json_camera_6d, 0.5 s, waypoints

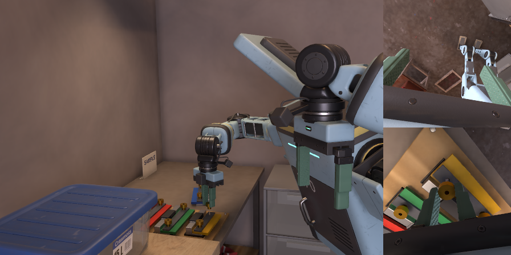R 61 268 1391, 3 98 18, 63 12 -77, 24. L 220 105 661, 4 98 17, -21 -16 96, 110. Base. Camera 589, -3 -98 -17
{"right": {"position": [0.061, 0.268, 1.391], "rotation": [0.775, -0.137, 0.617, 0.631, 0.119, -0.767], "gripper": 0.024}, "left": {"position": [0.220, 0.105, 0.661], "rotation": [-0.977, 0.073, -0.203, -0.212, -0.157, 0.965], "gripper": 0.110}, "base": [0.000, 0.000, 0.000]}

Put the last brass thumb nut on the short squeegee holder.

{"right": {"position": [0.062, 0.284, 1.395], "rotation": [0.776, -0.136, 0.616, 0.630, 0.120, -0.767], "gripper": 0.000}, "left": {"position": [0.220, 0.105, 0.661], "rotation": [-0.977, 0.067, -0.204, -0.212, -0.164, 0.963], "gripper": 0.110}, "base": [0.000, 0.000, -0.001]}
